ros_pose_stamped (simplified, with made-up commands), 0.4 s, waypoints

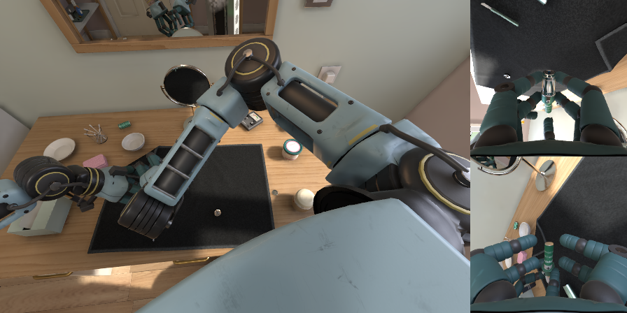R 433 0 146, 72 -20 -66, -69 -30 -66, 27, tips 19 -22 109, 19 22 109, -19 22 109, -19 -22 109. L 431 65 122, 5 -50 -86, 100 10 -1, 14, tips 19 15 130, 19 -15 130, -19 -17 130, -19 16 130. Base. Head -31 57. Camera 113 -35 623, 46 -28 -84, -52 -85 0
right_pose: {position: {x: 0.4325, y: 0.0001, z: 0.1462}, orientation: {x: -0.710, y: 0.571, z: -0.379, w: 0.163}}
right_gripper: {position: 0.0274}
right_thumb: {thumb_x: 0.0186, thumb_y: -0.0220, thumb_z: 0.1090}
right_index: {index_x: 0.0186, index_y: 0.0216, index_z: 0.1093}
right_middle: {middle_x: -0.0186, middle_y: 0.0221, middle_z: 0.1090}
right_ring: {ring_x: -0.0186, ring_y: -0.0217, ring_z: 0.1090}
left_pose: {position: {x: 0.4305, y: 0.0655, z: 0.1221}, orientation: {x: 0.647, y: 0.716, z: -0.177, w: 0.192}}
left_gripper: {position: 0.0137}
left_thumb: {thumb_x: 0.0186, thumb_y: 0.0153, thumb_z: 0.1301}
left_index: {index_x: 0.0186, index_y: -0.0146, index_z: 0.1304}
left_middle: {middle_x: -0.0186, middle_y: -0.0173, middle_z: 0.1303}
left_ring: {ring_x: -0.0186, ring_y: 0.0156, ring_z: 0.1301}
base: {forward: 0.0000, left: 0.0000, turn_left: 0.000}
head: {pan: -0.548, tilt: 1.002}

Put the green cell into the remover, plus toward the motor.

right_pose: {position: {x: 0.4099, y: -0.0175, z: 0.1806}, orientation: {x: -0.710, y: 0.571, z: -0.379, w: 0.162}}
right_gripper: {position: 0.0276}
right_thumb: {thumb_x: 0.0186, thumb_y: -0.0223, thumb_z: 0.1096}
right_index: {index_x: 0.0186, index_y: 0.0218, index_z: 0.1093}
right_middle: {middle_x: -0.0186, middle_y: 0.0219, middle_z: 0.1095}
right_ring: {ring_x: -0.0186, ring_y: -0.0219, ring_z: 0.1090}
left_pose: {position: {x: 0.4302, y: 0.0654, z: 0.1223}, orientation: {x: 0.647, y: 0.716, z: -0.176, w: 0.191}}
left_gripper: {position: 0.0001}
left_thumb: {thumb_x: 0.0186, thumb_y: 0.0002, thumb_z: 0.1239}
left_index: {index_x: 0.0186, index_y: 0.0124, index_z: 0.1154}
left_middle: {middle_x: -0.0186, middle_y: 0.0110, middle_z: 0.1161}
left_ring: {ring_x: -0.0186, ring_y: -0.0163, ring_z: 0.1104}
base: {forward: -0.0002, left: 0.0000, turn_left: 0.000}
